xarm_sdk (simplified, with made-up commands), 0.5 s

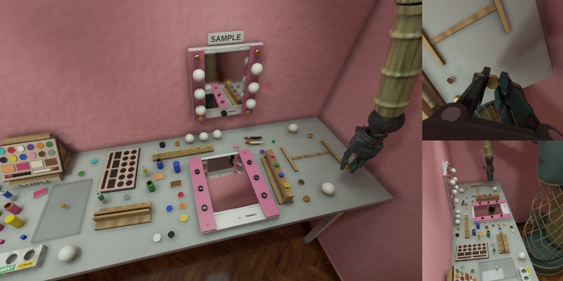R 423 -573 922, 0 -1 -100, -84 -54 0, 21. Camera 255 126 1541, 62 -32 -72, -46 -89 0
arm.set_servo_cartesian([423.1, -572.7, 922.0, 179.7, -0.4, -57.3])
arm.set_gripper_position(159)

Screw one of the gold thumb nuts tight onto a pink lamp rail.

arm.set_servo_cartesian([431.1, -447.6, 921.1, 179.6, -0.2, -30.4])
arm.set_gripper_position(0)
